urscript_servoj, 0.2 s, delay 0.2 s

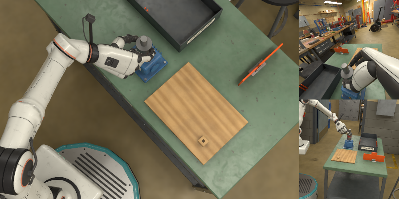R joints -28 10 114 131 -71 16, 673 84 183, 75 -1 -66, -2 -100 -1, 32, tips 21 31 176, 21 103 178, 9 64 89, -15 61 79, -31 60 72. Torso joints 411. Camera 330 -216 1311, 18 14 -97, 61 -79 0
servoj([-0.4919, 0.1787, 1.9914, 2.2784, -1.2389, 0.2830])
rq_move(196)
set_thumb([0.021, 0.031, 0.176])
set_index([0.021, 0.103, 0.178])
set_middle([0.009, 0.064, 0.089])
set_ring([-0.015, 0.061, 0.079])
set_little([-0.031, 0.060, 0.072])
set_torso([0.411])

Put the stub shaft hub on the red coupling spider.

servoj([-0.4935, 0.1880, 2.0024, 2.2645, -1.2313, 0.3036])
rq_move(225)
set_thumb([0.025, 0.058, 0.169])
set_index([0.025, 0.076, 0.171])
